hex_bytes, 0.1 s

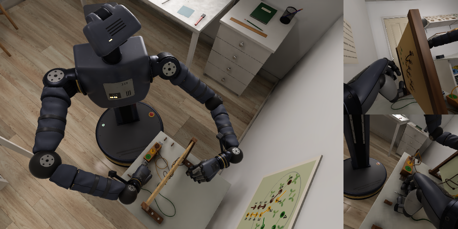R -71 1055 189, -15 98 12, 61 0 79, 12, tips 17 28 106, 18 66 108, 7 43 74, -9 40 65, -22 39 59. L 143 881 167, -82 55 -15, 41 75 52, 7, tips 17 -31 107, 18 -64 108, 6 -43 74, -10 -40 66, -21 -39 59. Base. Camera 1791, 8 89 44, 100 -9 0

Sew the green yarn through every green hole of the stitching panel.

8088007D7800800800DF1800800800800800800800800800800800800800800800800800800800800800ECA800800800800800800800800800800800800800800800800800800
